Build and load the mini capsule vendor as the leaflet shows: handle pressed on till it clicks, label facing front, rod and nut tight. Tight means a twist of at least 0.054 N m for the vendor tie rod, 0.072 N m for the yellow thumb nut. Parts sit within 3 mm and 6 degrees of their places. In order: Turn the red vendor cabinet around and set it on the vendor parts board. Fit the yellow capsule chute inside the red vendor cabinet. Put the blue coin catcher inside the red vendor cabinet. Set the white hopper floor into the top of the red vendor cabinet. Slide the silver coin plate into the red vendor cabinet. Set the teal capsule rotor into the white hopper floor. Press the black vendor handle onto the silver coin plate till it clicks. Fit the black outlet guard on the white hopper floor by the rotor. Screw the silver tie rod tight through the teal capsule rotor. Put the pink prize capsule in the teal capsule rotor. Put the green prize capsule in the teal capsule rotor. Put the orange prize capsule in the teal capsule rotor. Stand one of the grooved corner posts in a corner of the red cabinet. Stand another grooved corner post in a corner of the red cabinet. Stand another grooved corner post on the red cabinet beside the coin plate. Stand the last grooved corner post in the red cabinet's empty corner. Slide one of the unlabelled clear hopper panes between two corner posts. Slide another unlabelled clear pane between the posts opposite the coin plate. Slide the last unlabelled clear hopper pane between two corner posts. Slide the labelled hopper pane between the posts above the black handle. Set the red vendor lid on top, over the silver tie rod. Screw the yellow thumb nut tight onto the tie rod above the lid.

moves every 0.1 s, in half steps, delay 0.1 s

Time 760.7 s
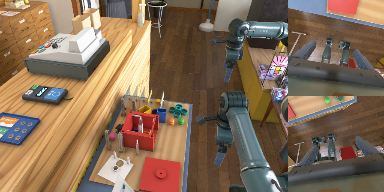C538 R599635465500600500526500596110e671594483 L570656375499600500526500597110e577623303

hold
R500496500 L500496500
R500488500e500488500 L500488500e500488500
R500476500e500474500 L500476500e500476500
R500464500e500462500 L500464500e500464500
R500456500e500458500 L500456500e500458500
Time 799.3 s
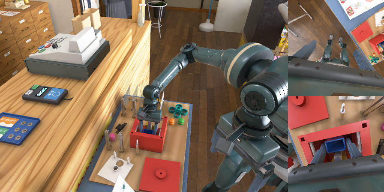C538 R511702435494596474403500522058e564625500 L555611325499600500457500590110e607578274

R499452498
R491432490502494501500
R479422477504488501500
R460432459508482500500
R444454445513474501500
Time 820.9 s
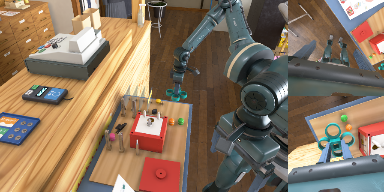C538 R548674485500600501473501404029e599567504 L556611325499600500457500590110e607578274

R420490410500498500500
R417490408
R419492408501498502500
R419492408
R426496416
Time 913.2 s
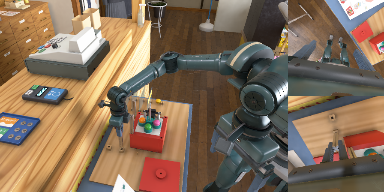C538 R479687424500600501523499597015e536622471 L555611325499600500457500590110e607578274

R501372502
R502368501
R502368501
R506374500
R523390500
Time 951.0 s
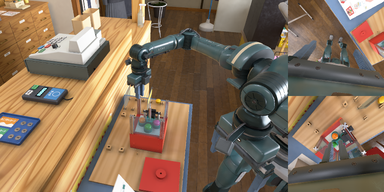C538 R500658455502600499568500574017e558607500 L555611325499600500457500591110e607578274

R459536619500562500500
R459538619501560502500
R459538617502560501500
R457536617502562499500
R458538615500560500500
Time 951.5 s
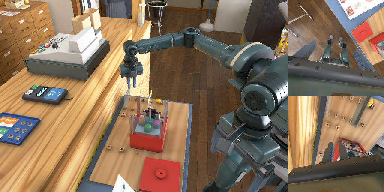C538 R489668487501600499597499525017e562606502 L555611325499600500457500590110e607578274

R460542612501558502500
R463546601502552501500e459520470
R472554574502538499500e457520464
R480558541502522501500
R490558515501510502500
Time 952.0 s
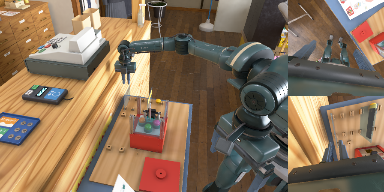C538 R481680513501600499598499481017e553611496 L555611325499600500457500590110e607578274

R497552503
R498532501
hold
hold
hold
R505510505
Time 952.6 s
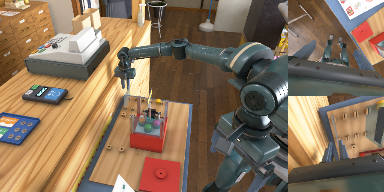C538 R480689514500600499598500478017e550615492 L555611325499600500457500590110e607578274

R509522510500502500500
R506534509
R501538502
R499526498
R499508498500500500483
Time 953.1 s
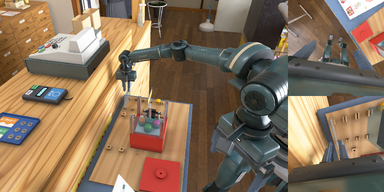C538 R482695515500600500597500477017e549618491 L555611325499600500457500591110e607578274

R500500500
hold
hold
R500496500
R500476500
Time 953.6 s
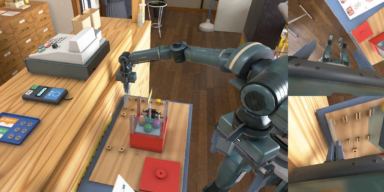C538 R482696515500600500597500477002e549619490 L555611325499600500457500591110e607578274

R499452498
R504430484
R510420468502500499500
R516416444
R518420421
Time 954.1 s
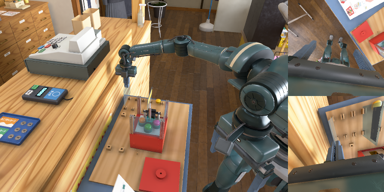C538 R482683512500600500597500477002e554612496 L555611325499600500457500590110e607578274

R521420409
R523420407
R522418405499500498500
R520418406
R522416403
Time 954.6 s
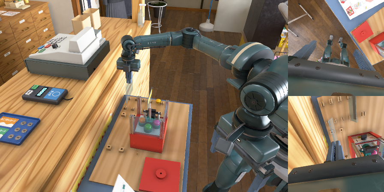C538 R487663491500600500597500477002e561606502 L555611325499600500457500590110e607578274

R522420405
R522420405499500498500
R520420404
R519428410
R518442419e463488471
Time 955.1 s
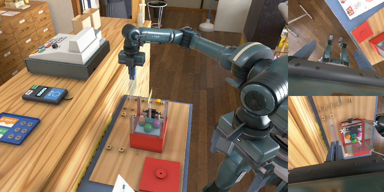C538 R493639463501600500597499477002e555605498 L555611325499600500457500590110e607578274

R514468436
R510496454
R506526476
R501542489
R499548498
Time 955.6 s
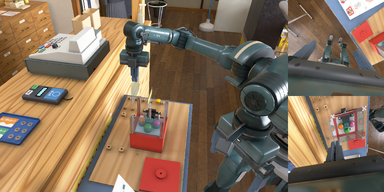C538 R496634448501600500597499477002e550604493 L555611325499600500457500590110e607577274

R499542498
R500526500
hold
hold
hold
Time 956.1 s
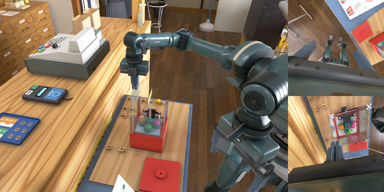C538 R496642447501600500597499477002e551605494 L555611325499600500457500590110e607577274

R500506500498500501500e500512500
R499512498
R499514498498500501500
R499510498
R502508499
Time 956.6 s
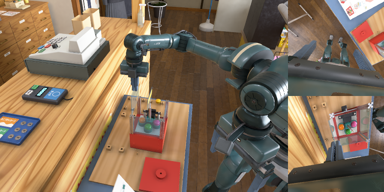C538 R496645447501600498597499477002e551607494 L555611325499600500457500591110e607578274

hold
hold
hold
R500524500
R500550500
R500568500
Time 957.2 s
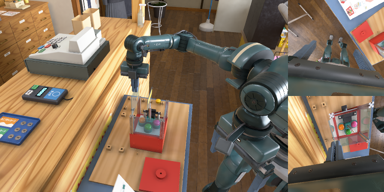C538 R496647447501600498597499477002e552608495 L555611325499600500457500591110e607578274

R500574500
R500574500
R499570498
R499556498
R499540498
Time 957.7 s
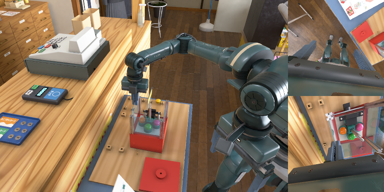C538 R496666447501600499597499477002e553611496 L555611325499600500457500590110e607578274

R500520500
R499508498498500501500
R499500498
hold
R499500498498500501514
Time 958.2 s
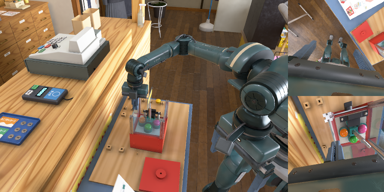C538 R496671447501600499597499477002e553612496 L555611325499600500457500590110e607578274

R499500498498500501511
hold
R500500500500500500500
R501496502
R501478502
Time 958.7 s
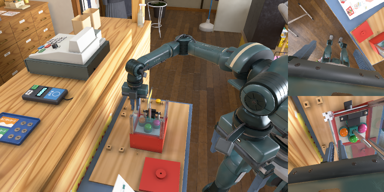C538 R496671447501600498597499477013e553612496 L555611325499600500457500590110e607578274

R502456506
R507444519
R511444534
R517462557
R523488577502500499504
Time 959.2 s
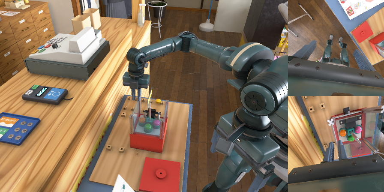C538 R498660452500600498597499477013e556609498 L555611325499600500457500590110e607578274

R530514596
R532528605
R534534611500498500500
R532536612
R532538612e557480520
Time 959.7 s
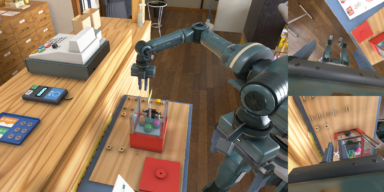C538 R506664479500600499598500478017e573601508 L555611325499600500457500591110e607578274

R531540608
R528548596
R524556581502500499500
R516564552
R507568525
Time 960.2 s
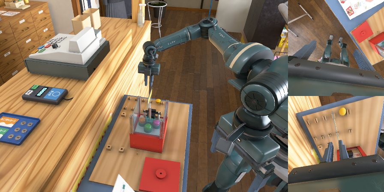C538 R513677504500600500598500478017e583597511 L555611325499600500457500590110e607578274

R502562508
R501548502
R499528498
hold
hold
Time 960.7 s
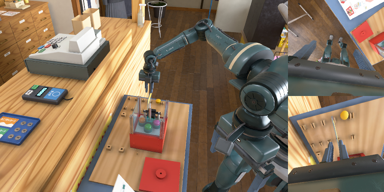C538 R514689506500600500598500478017e580599510 L555611325499600500457500590110e607578274

hold
R505512505
R509526510
R506538509
R501540502
R498528499
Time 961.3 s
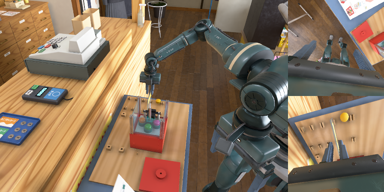C538 R515694508500600500598500478017e579599510 L555611325499600500457500591110e607578274

R498510501500502500483
hold
hold
R500500500
hold
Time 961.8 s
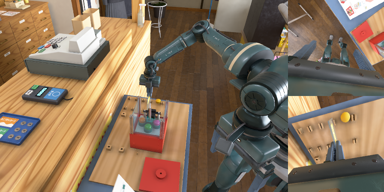C538 R515697508500600500597500477003e577600509 L555611325499600500457500591110e607578274

hold
R500496500
R500478500
R500452500
R501422502e534486510
R502402501500498500500
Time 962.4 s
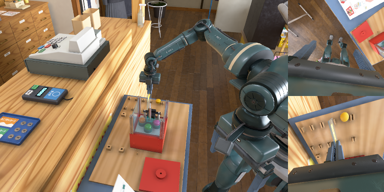C538 R515693508500600500597500477002e579599510 L555611325499600500457500590110e607578274

R501388496500496500500
R501384489500490500500
R503386472500472500500
R504398453499452498500
R504418437499438498500e498506501
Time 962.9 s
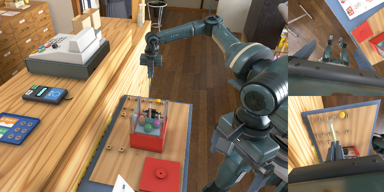C538 R515661503500600500600500492002e589594512 L555611325499600500457500590110e607578274

R504438429500432500500e492512500
R503452427500430500500
R503460427500428500500
R503464427499430498500
R503464427499430498500
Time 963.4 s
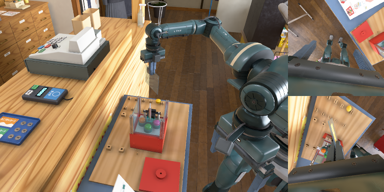C538 R516646485500600500585500552002e586596511 L555611325499600500457500590110e607578274

R503464427500430500500
R504466429500432500500
R503470435500438500500
R503480443500446500500
R503498458499458498500
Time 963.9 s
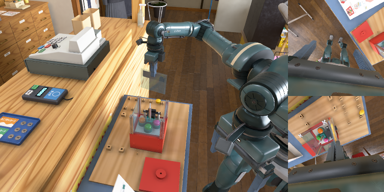C538 R517638467500600500544500590002e577599509 L555611325499600500457500590110e607578274

R500514471499472498500
R500530485500486500500
R500536494
R500524500498500501500
hold
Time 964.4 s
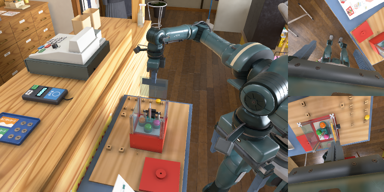C538 R517643460501600500523499597002e573600508 L555611325499600500457500591110e607578274

hold
hold
R500506500
R500514500
R500516500
R500514500
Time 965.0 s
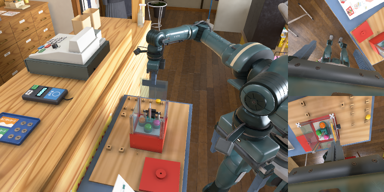C538 R517645461501600500523500597002e574600508 L555611325499600500457500590110e607578274

hold
hold
hold
R500524500
R500550500
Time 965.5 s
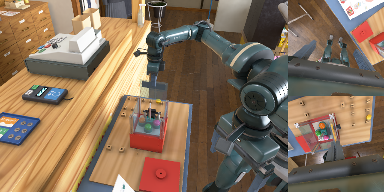C538 R517647461501600500523500597002e574600508 L555611325499600500457500590110e607578274

R500566500
R499572498
R499574498
R499572498
R500556500
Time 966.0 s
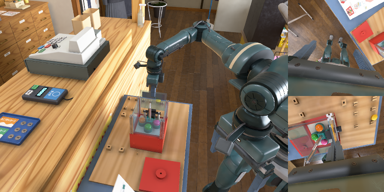C538 R517662461501600500523500597002e574600508 L555611325499600500457500590110e607578274

R499538498
R499520498
hold
hold
R501500498500500500514
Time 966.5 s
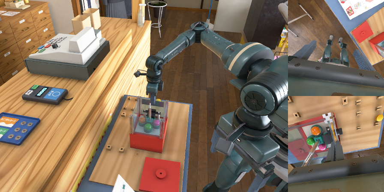C538 R517673461501600500523499597002e572601507 L555611325499600500457500590110e607578274

R502500499500500500511
R500500500
hold
R500496500
R500474500
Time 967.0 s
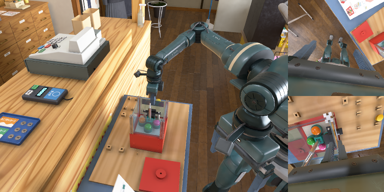C538 R517673460501600500523499597013e572601507 L555611325499600500457500590110e607578274

R500448500
R502426491500498500500
R503416481500494500500
R505428457500490500500
R507454434500484500500
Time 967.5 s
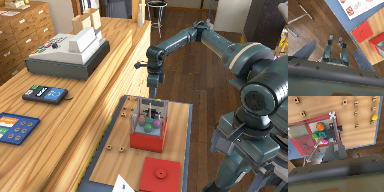C538 R517658458500600500521500598013e573600508 L555611325499600500457500590110e607578274

R508486407500478500500
R511508385500474500540
R510522377500474500540e409544438
R512526375500472500540
R512524375501472502534
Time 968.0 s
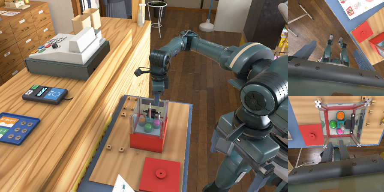C538 R520655433501600500501500600025e555609498 L555611325499600500457500590110e607578274

R513528372500472500500
R512532377500472500500
R512540381498472501500
R508556400498478501500
R506572424498484501500
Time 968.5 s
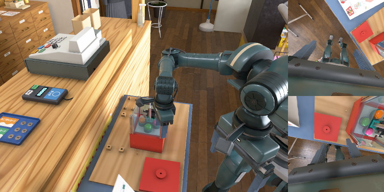C538 R523664400501600501475499597059e535620472 L555611325499600500457500590110e607578274

R504586453498490501500
R502594477498494501500
R500596492
R499594498
R498592501
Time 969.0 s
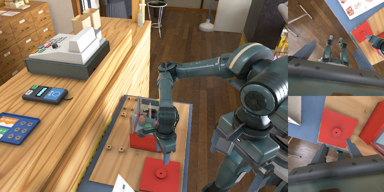C538 R524686388500600500467500594059e534631462 L555611325499600500457500591110e607578274

R498588501
R499574498
R499556498
R500530500
hold
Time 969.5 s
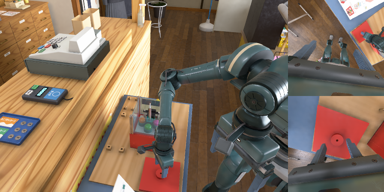C538 R524707388500600500467500594059e537639460 L555611325499600500457500590110e607578274

hold
hold
R500500500e489478497
Re480460495
Re477454492
Re479456491
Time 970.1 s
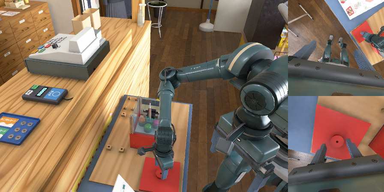C538 R524709388500600500467500594059e535635460 L555611325499600500457500591110e607578274

Re480456489
R502500499e482456486
Re483456484
R500500500e485460483
Re492476494
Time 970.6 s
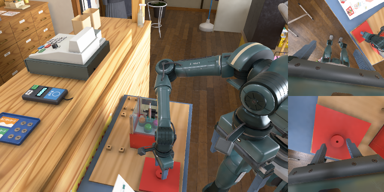C538 R524709388500600500467500594059e530623456 L555611325499600500457500591110e607578274

R501500502
hold
hold
hold
R503514503501500498500
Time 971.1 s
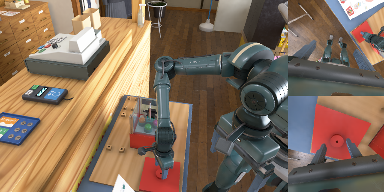C538 R524709388500600500467500594059e529621455 L555611325499600500457500590110e607578274

R506530509
R506540507
R502540501
R499526498
R500510500500500500460
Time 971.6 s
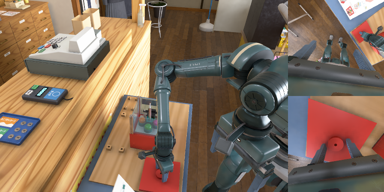C538 R525716389501600501467500594059e530624454 L555611325499600500457500591110e607578274

R498500501500500500460
R498500501500500500460
R500500500500500500460
R500500500500500500460
R500500500500500500490
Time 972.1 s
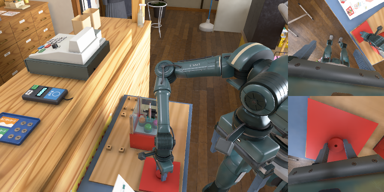C538 R525717389501600500467500594042e530625454 L555611325499600500457500591110e607578274

R500496500500500500490
R500476500500500500490
R500448500
R500416500
R501392502
R501378502
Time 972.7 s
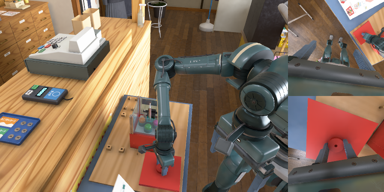C538 R525704389501600500467500594042e529620457 L555611325499600500457500590110e607578274

R501372502502500499500
R501370502e501438518
R501370502e502438514 Le500500500
R500376508
R498384517
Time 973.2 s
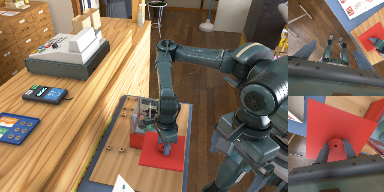C538 R525670390501600500467500594042e530605463 L555611325499600500457500590110e607578274

R492406539
R486430562501502502500
R480458588
R475480608500502500500
R473494621501504498500
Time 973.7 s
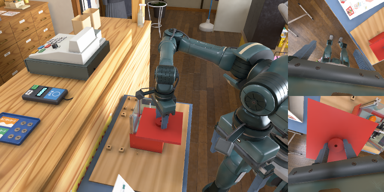C538 R522651402500600500468500595042e536598476 L555611325499600500457500590110e607578274

R471500624
R473502621500502500500
R473504615501502502500
R479508593
R485514566502502499500
